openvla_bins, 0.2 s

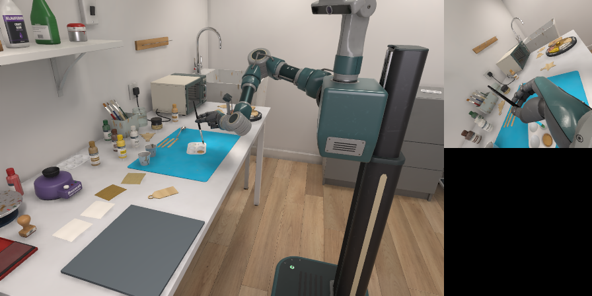R -96 -119 1241, -94 13 32, 25 -39 88, 4, tips 15 37 125, 23 56 125, 6 56 125, -10 43 56, -22 42 51. Base. Camera 554, 1 -91 -41

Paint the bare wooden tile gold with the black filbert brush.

123 138 119 130 123 127 0 128 128 128 128 128 128 128 128 128 128 128 128 128 128 128 128 128 128
